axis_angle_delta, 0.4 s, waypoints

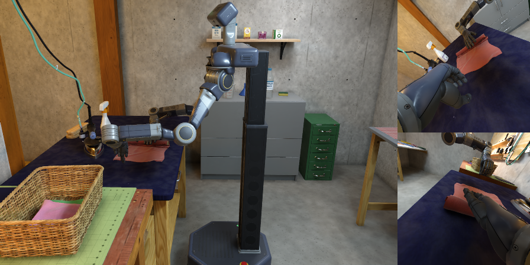R 418 -109 855, -31 36 -88, 20 93 31, 29, tips 56 104 75, 26 142 99, 5 153 102, -18 145 97, -41 122 86. L 524 280 938, 2 -26 -97, -9 96 -26, 30, tips 15 -24 124, 21 -69 125, 4 -69 125, -12 -70 122, -27 -72 109. Base. Camera 134 1609 1511, 3 -95 -32, -100 -3 0

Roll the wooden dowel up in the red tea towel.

right position: 0.0 1.6 -0.3; rotation: -0.37 0.93 -0.06 0.6; index: 0.0 0.1 -0.3; middle: 0.0 0.0 0.0; ring: 0.0 0.0 0.0; little: 0.0 0.0 0.1
left position: 0.0 0.0 0.0; gripper: 3.0; thumb: 0.0 0.0 0.0; index: 0.0 0.0 0.0; middle: 0.0 0.0 0.0; ring: 0.0 0.0 0.0; little: 0.0 0.0 0.0
base: 0.0 0.0 0.0
